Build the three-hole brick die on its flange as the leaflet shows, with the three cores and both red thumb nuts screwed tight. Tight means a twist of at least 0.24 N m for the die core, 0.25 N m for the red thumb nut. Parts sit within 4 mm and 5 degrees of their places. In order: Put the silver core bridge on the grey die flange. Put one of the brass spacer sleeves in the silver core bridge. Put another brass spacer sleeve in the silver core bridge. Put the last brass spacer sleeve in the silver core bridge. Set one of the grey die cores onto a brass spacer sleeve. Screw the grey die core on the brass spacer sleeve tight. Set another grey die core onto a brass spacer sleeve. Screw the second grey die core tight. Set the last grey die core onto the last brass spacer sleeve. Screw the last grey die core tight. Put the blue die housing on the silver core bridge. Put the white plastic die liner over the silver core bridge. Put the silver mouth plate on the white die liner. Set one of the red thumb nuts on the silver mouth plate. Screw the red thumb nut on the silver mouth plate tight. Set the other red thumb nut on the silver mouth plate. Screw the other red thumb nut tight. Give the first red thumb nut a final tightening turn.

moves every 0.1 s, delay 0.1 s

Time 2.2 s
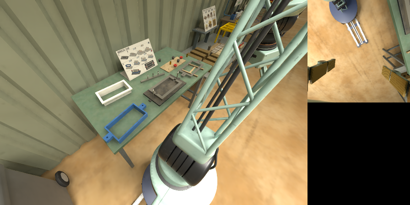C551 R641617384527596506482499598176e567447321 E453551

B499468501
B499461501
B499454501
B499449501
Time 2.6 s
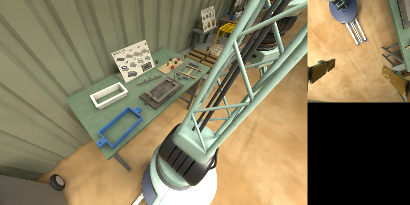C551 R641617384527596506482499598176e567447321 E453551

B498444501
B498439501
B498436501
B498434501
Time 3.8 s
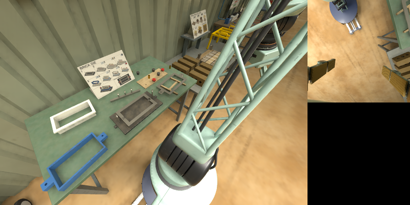C551 R641617384526596506482499598176e566448321 E453551

B498454501
B499461500
B499469500
B499476500
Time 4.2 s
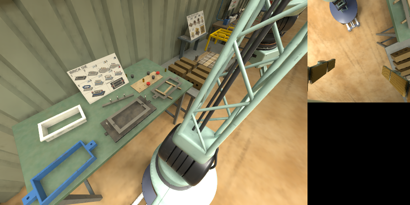C551 R641618384526596505482499598176e567448321 E453551

B499484501
B500491500
hold
hold
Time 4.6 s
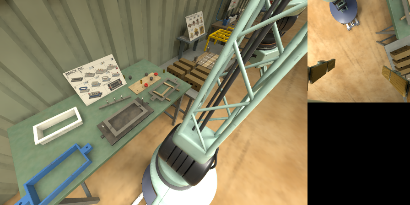C551 R641617384526596506482499598176e567448321 E453551

hold
hold
hold
E510499
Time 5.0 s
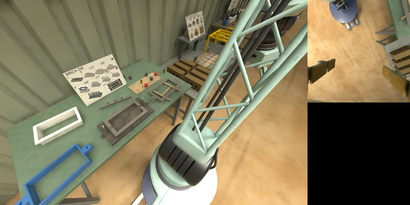C551 R641617384526596506482499598176e567448321 E453551

E535497
E569494
E598492
E612491
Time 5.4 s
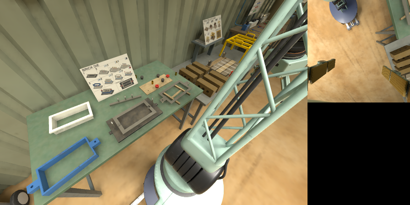C550 R672618349527596500505499600176e585448304 E466550

E606491
E580493
hold
hold
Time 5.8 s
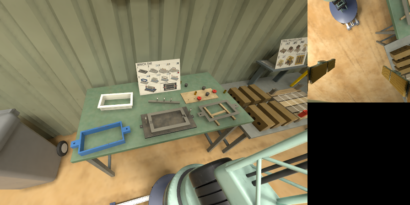C548 R704618276525596490541499591176e607449267 E488548

hold
hold
hold
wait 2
R498501513501500501500
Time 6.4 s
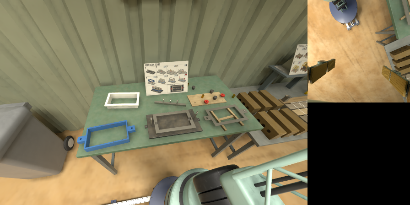C548 R705618272525596489544499590176e608449264 E489548

R496503527502499501500
R493505542502498502500
R490505549502498503500
R488505554503498503500
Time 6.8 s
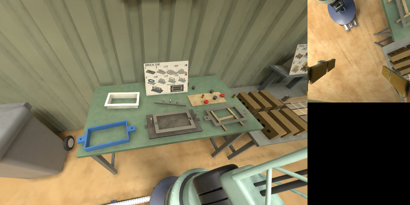C548 R703620285523597491542498591176e609450271 E489548

R486506554504497503500
R484506553505497503500
R482506553505497504500
R480505553505497504500
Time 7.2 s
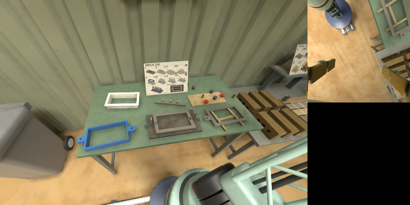C548 R697622307520598494540497592176e609451280 E489548

R478505551505497504500
R476505551505497504500
R475505550505497505500
R473505549505498505500
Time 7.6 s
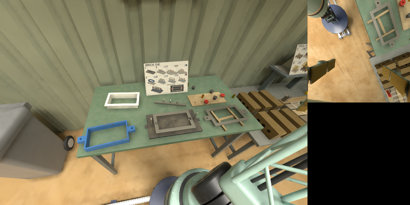C548 R687624329515599498537496593176e608453289 E489548

R471505548505498505500
R469504547505497505500
R468504546504497505500
R466504545504497505500
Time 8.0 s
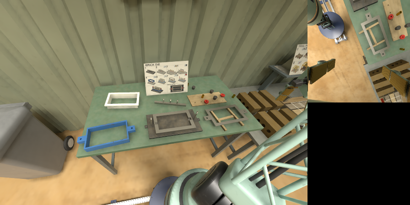C548 R675626349510599502534495594176e605454298 E489548

R465504544504497506500
R464504542504497506500
R462504541504497506500
R460504540504497506500
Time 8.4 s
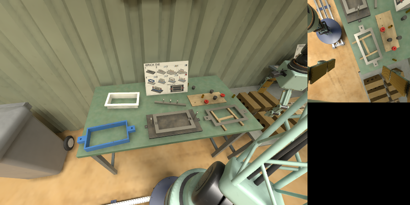C548 R660628367504600504531494595176e601456307 E489548

R459503539504497506500
R459503538503498506500
R457503536503498506500
R456503534503497506500
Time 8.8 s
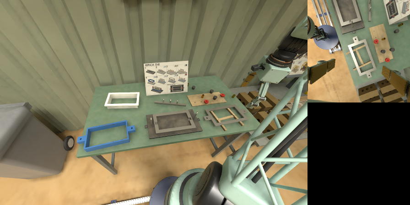C548 R643629383498600506528494596176e596457315 E489548

R455502533503497506500
R454502532502497506500
R453502530502497506460
R452502528502498507460
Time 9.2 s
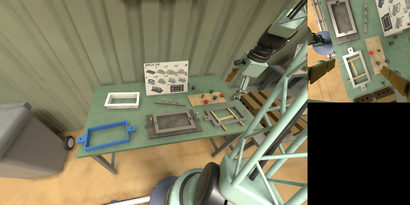C548 R623630397492599507525495597176e589459323 E489548

R451502526502498507460
R451502525502497507460
R450502524502497506460
R449502523502497506460
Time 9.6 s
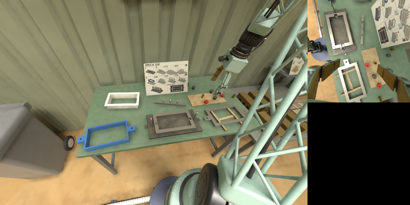C548 R602631408485599507522496598133e582461329 E489548

R448501521501497507460
R447500519501498507460
R447501517501498507463
R446501515501497507500
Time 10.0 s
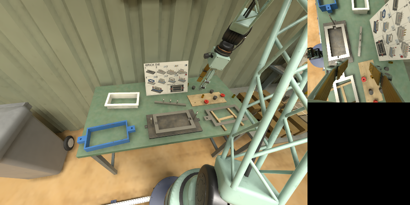C548 R580632416479598506518497598075e574463335 E489548

R446501514501497507500
R446500513500497506500
R447500511500498506500
R455500508500498506500
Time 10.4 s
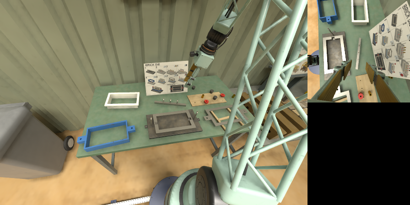C548 R557632422473596504514499599060e565464340 E489548

R466500505
R482499503501499504500
R493500501
hold
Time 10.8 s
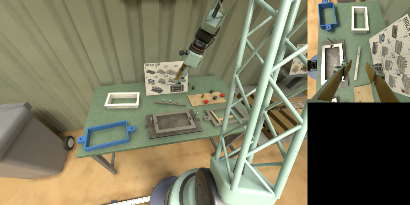C548 R545632424469595504512500599060e562465341 E489548

hold
hold
R501503500e501504500
R500509500e501509500
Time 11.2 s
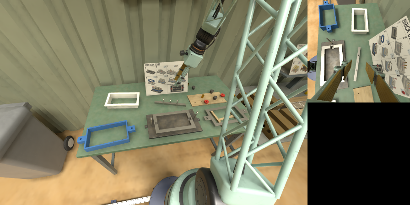C548 R545633424468595504513500599060e562465342 E489548

R500516500e500516500
R500521500e500521501
R500526500e501524503
R500526500e501523503
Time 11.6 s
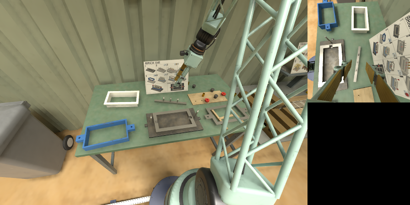C548 R545633424468595504512500599060e562467342 E489548

R500523500e500522501
R500520500e500521499
R500520500e500521499
R500521500e500521499
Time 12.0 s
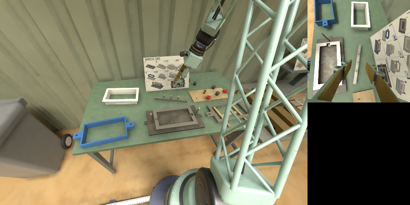C548 R545634424468595504513500599060e562467343 E489548

R500522500e500522500
R500521500e500522500
R500521500e500521500
R500520500e500520500
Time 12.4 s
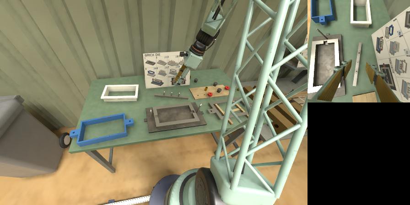C548 R545634424468595504512500599060e562467343 E489548

R500521500e500520500
R500520500e500520500
R500517500e500519498
R500512500e500516495
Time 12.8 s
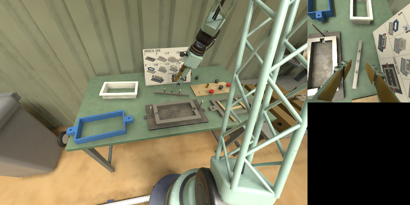C548 R545634424468595504513500599060e562467342 E489548

R500506500e500509496
hold
hold
hold
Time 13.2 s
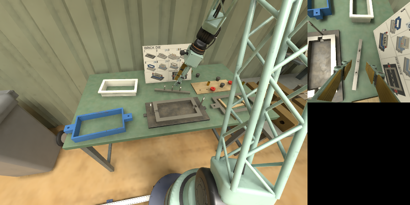C548 R545632424468595504513500599060e562465341 E489548

hold
R499513499
R497525498
R495533499
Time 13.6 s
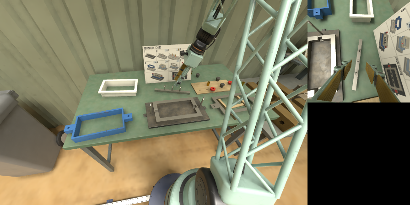C548 R545636424468595504512500599060e562467345 E489548

R494531499
R493529500
R492527500
R492521500500501500500
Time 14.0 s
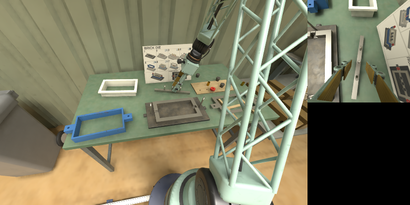C548 R542649423468595504512500599060e562473353 E489548

R495516501
R497508501
hold
hold
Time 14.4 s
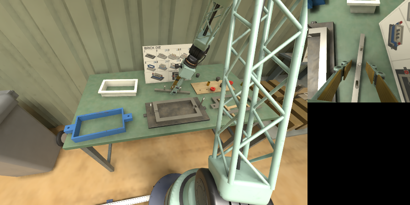C548 R540655424467594504513501599060e561476356 E489548

R501500500500500500460
R500500500500500500460
R500500500500500500460
hold
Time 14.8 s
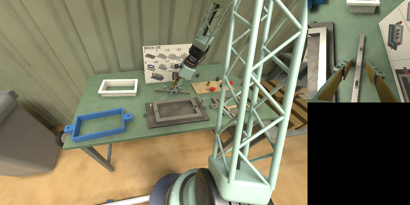C548 R540655424468595504513501599049e561476356 E489548

R500500500500500500460
R500500500500500500473
hold
hold
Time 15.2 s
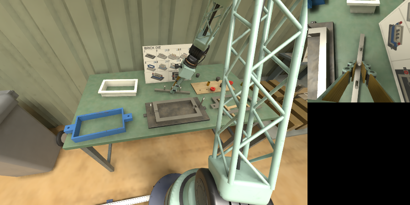C548 R540655424468595504513501599019e561476356 E489548

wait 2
R500487499500499500500
R500474495500497500500
R501467480500494499500
R501470465501492500500
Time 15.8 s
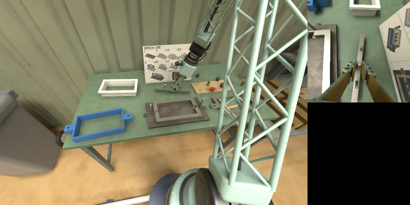C548 R540647420468595502508501600019e560471349 E489548

R501479452500491501500
R502488446499492501500
R501495445498492500500
R501495444498491500500
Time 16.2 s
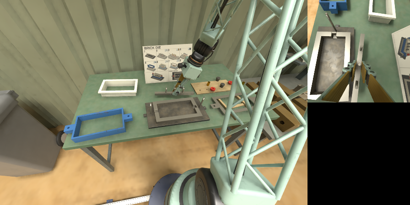C548 R541642399468595500496498600019e560461336 E489548

R501495445498492500500
R501496447497493501500
R500499457497494501500
R500503470498496500500
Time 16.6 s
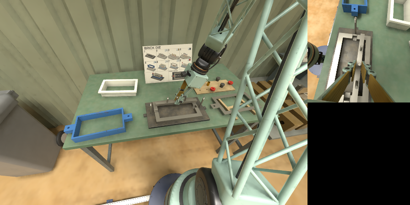C548 R541641377468595497486498599019e561456327 E489548

R500502485498498500500
hold
hold
hold
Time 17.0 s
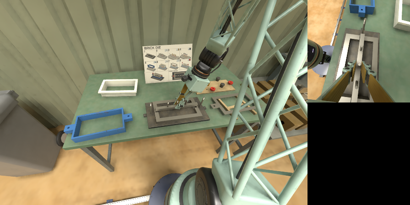C548 R541642373468595495484500599019e561456326 E489548

R501498500
R501500499
R501502500500500501500
R501502500
